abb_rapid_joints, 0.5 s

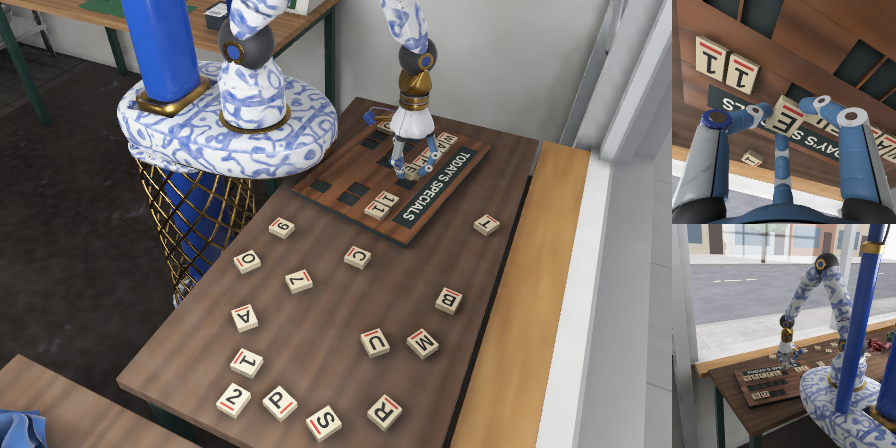R joints -3 27 13 130 -32 24 -32, 408 63 68, 6 -10 -99, 25 96 -9, 39, tips 0 -24 145, 27 13 146, -26 12 146. Torso joints 576. Base. Camera 658 -837 777, -31 65 -69, 90 43 0
MoveAbsJ [-3.4,27.1,12.9,130.3,-31.7,24.4,-31.7], vmax, fine, tool0;
g_MoveTo 39.1;
Set_thumb [0.0,-23.6,144.9];
Set_index [27.3,12.6,146.3];
Set_middle [-26.4,11.9,146.3];
Set_torso [575.6];
Set_base [0.0,0.0,0.0];

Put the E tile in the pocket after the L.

MoveAbsJ [-4.2,26.8,13.1,131.5,-32.8,23.7,-32.0], vmax, fine, tool0;
g_MoveTo 24.1;
Set_thumb [0.0,-23.5,144.9];
Set_index [19.0,11.0,144.3];
Set_middle [-17.9,10.2,144.6];
Set_base [-0.1,0.0,0.0];
